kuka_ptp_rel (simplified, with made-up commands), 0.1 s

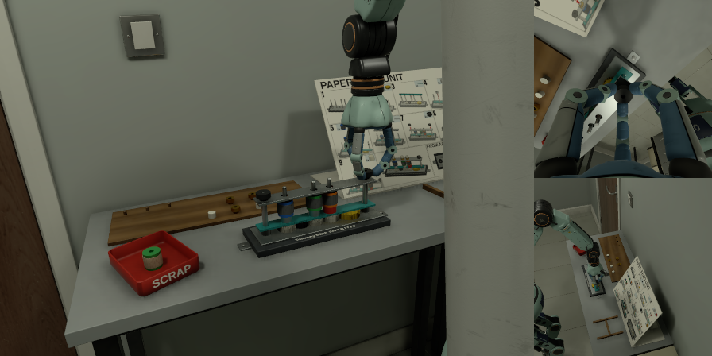R joints 7 20 119 2 33 166, 400 -52 108, 0 0 -100, -99 -10 0, 23, tips 0 -18 147, 17 9 147, -18 9 146. Torso joints 271. Base. Camera -199 371 357, 89 -31 -34, -36 -93 -7

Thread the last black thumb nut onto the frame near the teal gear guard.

PTP_REL {A1 0.00, A2 -0.11, A3 0.22, A4 0.13, A5 -0.34, A6 -2.73}
GRIP(26.5)
SET_thumb({thumb_x 0.0, thumb_y -2.4, thumb_z 0.2})
SET_index({index_x 2.3, index_y 1.1, index_z 1.1})
SET_middle({middle_x -2.0, middle_y 2.0, middle_z 0.1})
